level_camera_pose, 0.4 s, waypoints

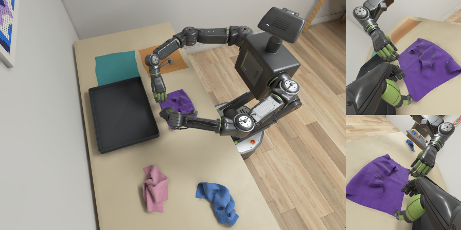R -58 1006 749, 3 100 -3, 30 -4 -95, 53, tips 15 13 124, 21 81 125, 4 81 125, -13 81 122, -27 83 109. L -6 1005 583, -1 100 3, 36 3 -93, 54, tips 15 -13 124, 21 -81 126, 4 -81 125, -12 -82 121, -28 -83 109. Base. Camera 1835, 0 85 52, 100 0 0
R485751437503600497530496405053t500500500i500500500m500500500r500500500l500500500 L498751396499600503536503407054t500500500i500500500m500500500r500500500l500500500 B500500500

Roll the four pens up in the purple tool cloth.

R484757436503600497528496404054r500499500l500499500 L497756396499600503537503407054r500502500l500501500
